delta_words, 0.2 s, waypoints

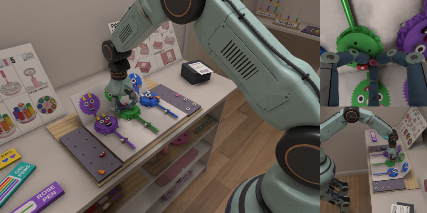R -129 553 674, 0 100 -1, -99 0 -11, 16, tips 0 -17 132, 12 7 132, -14 8 132. Base. Camera 606, 3 62 78, 100 -4 0

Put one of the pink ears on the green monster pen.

R open 4t500499500i503502500m500500500 B500500500
